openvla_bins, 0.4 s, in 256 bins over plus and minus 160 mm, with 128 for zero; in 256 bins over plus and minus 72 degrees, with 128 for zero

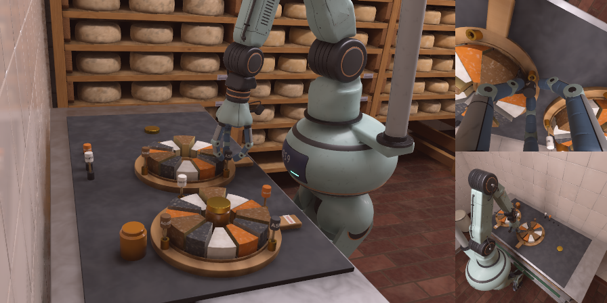R 1 7 1171, -15 91 38, 20 40 -89, 28, tips 0 -22 146, 19 11 146, -20 11 147. Base. Camera 1359, 8 -92 -39

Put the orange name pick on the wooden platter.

128 125 127 128 128 128 52 128 128 128 128 128 128 129 128 128 128 128 128
